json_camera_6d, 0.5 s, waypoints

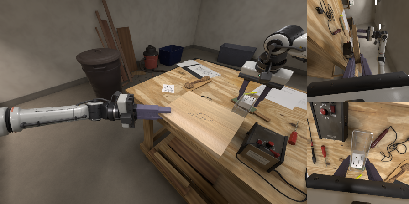R 410 -9 533, 22 62 76, -69 -45 57, 53. L 49 39 445, 100 3 0, 2 -77 -64, 19. Base. Head 0 39. Camera 470, 0 -78 -63
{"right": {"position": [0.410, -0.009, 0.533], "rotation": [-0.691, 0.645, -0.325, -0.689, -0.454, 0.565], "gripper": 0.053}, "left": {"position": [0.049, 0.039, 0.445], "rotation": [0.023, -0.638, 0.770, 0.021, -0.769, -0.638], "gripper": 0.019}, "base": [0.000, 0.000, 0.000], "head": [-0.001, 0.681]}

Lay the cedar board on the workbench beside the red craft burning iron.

{"right": {"position": [0.426, 0.065, 0.596], "rotation": [-0.711, 0.629, -0.315, -0.669, -0.468, 0.577], "gripper": 0.050}, "left": {"position": [0.062, 0.131, 0.531], "rotation": [0.051, -0.631, 0.774, 0.004, -0.775, -0.632], "gripper": 0.000}, "base": [0.000, 0.000, 0.000], "head": [0.000, 0.679]}
